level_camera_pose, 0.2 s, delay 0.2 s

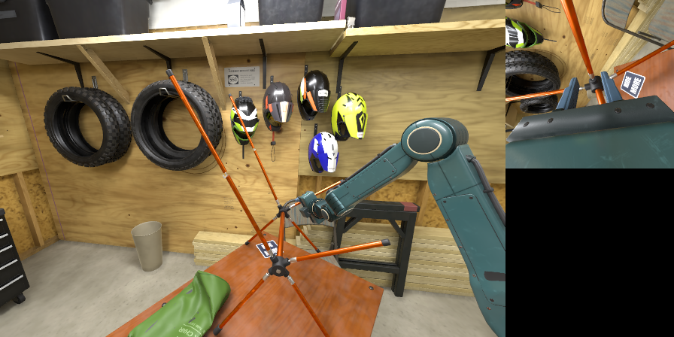R 201 350 737, -19 35 92, 51 84 -21, 42. Camera 643, 0 25 97, 100 0 0
R550588434481535592551584479042

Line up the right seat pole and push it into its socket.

R550589438481535592551584479042
